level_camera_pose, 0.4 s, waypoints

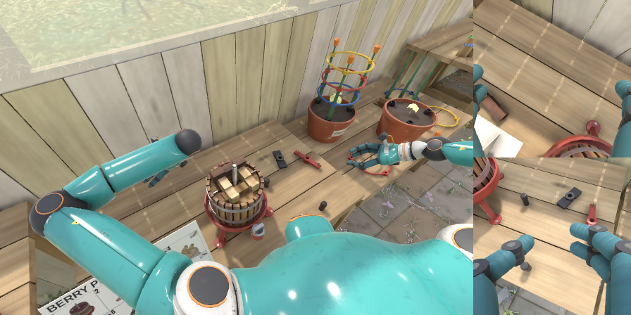R 424 631 542, -65 64 42, 54 -1 84, 38, tips 0 -28 145, 12 27 147, -12 27 146. L -257 597 482, -53 79 30, 48 -1 87, 126, tips 0 78 143, 12 -78 142, -12 -79 142. Base. Camera 905, -1 75 66, 100 1 0
R606658386435564542554499584038t500500500i500500500m500500500 L436649371447579530548499587126t500500500i500500500m500500500 B500500500

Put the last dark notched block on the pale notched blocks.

Rt500501500 L433663364440580500499499600126t500508496i500493498m500494499
